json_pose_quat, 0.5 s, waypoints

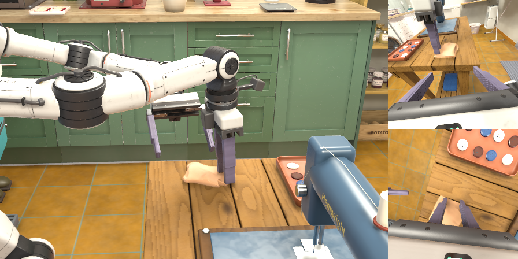R 645 -185 816, 9 3 -100, 5 -100 -3, 40. L 577 -33 809, 3 -87 -50, -100 -3 -1, 128. Camera 389 -1086 1325, 18 90 -40, 98 -20 0
{"right": {"position": [0.645, -0.185, 0.816], "rotation": [0.016, -0.999, -0.025, -0.044], "gripper": 0.040}, "left": {"position": [0.577, -0.033, 0.809], "rotation": [0.346, 0.621, -0.603, 0.362], "gripper": 0.128}}

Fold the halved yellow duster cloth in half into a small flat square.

{"right": {"position": [0.660, -0.203, 0.813], "rotation": [0.018, -0.996, -0.075, -0.046], "gripper": 0.041}, "left": {"position": [0.577, -0.033, 0.808]}}
